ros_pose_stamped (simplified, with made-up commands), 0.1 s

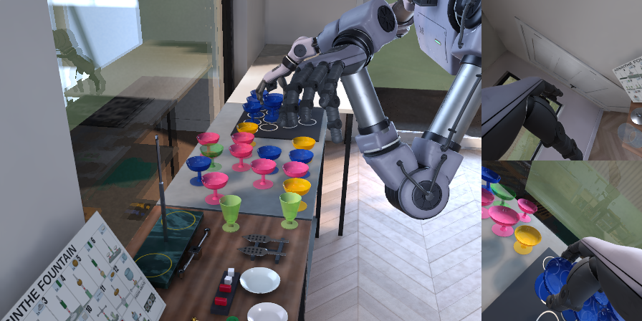R 410 -650 126, 0 0 -100, 100 -3 0, 66, tips 16 7 124, 24 88 125, 5 89 125, -12 42 56, -28 40 52. L 386 465 476, 10 57 -81, -68 -56 -48, 96, tips 15 12 123, 26 -105 124, 5 -106 125, -16 -106 122, -40 -102 103. Base. Camera 470 1165 762, 3 -90 -44, -100 -3 -1
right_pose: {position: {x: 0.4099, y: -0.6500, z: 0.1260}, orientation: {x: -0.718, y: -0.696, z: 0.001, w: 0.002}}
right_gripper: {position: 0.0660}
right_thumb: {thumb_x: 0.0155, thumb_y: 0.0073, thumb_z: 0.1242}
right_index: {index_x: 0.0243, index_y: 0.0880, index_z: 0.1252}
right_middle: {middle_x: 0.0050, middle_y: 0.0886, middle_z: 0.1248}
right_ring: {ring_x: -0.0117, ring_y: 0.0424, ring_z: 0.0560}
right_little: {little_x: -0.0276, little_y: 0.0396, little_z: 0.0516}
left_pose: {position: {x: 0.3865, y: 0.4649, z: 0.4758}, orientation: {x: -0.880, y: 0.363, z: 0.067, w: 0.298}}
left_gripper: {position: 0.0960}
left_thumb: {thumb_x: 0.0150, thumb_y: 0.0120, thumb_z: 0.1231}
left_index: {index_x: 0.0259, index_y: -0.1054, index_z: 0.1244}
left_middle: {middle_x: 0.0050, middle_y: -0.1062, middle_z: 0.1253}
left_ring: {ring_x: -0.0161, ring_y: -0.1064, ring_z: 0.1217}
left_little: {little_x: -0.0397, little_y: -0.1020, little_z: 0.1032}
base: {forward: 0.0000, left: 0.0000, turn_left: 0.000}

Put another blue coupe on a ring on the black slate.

right_pose: {position: {x: 0.3714, y: -0.6803, z: 0.1070}, orientation: {x: -0.667, y: -0.745, z: 0.002, w: 0.003}}
right_gripper: {position: 0.0512}
right_thumb: {thumb_x: 0.0167, thumb_y: 0.0217, thumb_z: 0.1240}
right_index: {index_x: 0.0233, index_y: 0.0796, index_z: 0.1253}
right_middle: {middle_x: 0.0050, middle_y: 0.0812, middle_z: 0.1240}
right_ring: {ring_x: -0.0116, ring_y: 0.0420, ring_z: 0.0561}
right_little: {little_x: -0.0274, little_y: 0.0397, little_z: 0.0516}
left_pose: {position: {x: 0.3866, y: 0.4652, z: 0.4760}, orientation: {x: -0.880, y: 0.363, z: 0.068, w: 0.298}}
base: {forward: 0.0000, left: 0.0001, turn_left: 0.000}
